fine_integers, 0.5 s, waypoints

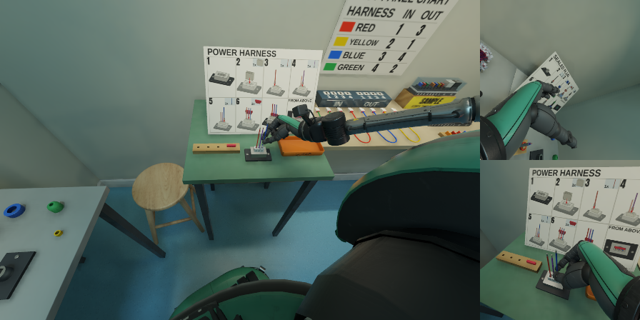R 441 -339 86, 28 53 -80, 91 -41 5, 0, tips 15 39 124, 16 54 126, 6 44 71, -10 40 63, -22 40 58. L 218 549 264, 90 -42 13, -44 -87 20, 96, tips 15 12 123, 21 -106 124, 4 -106 125, -13 -107 122, -28 -104 102. Base. Head -29 45. Camera 120 -39 499, 53 -34 -78, -48 -87 6
44117,-33890,8554,-22790,-14997,-7976,0,1512,3862,12409,1625,5406,12558,581,4377,7127,-1022,4039,6330,-2167,3958,5765,21828,54914,26374,17948,-2158,19518,9600,1508,1196,12310,2111,-10564,12424,398,-10617,12530,-1255,-10691,12154,-2811,-10438,10221,0,0,0,-5061,7919

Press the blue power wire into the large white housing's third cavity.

44117,-33890,7154,-22788,-14994,-7976,23,1485,4028,12413,1686,5153,12570,579,4373,7112,-1026,4045,6303,-2141,3960,5765,21818,54925,26357,17948,-2160,19520,9600,1505,1196,12310,2112,-10563,12425,398,-10616,12531,-1257,-10692,12153,-2812,-10437,10222,-3,-1,-1,-5055,7919
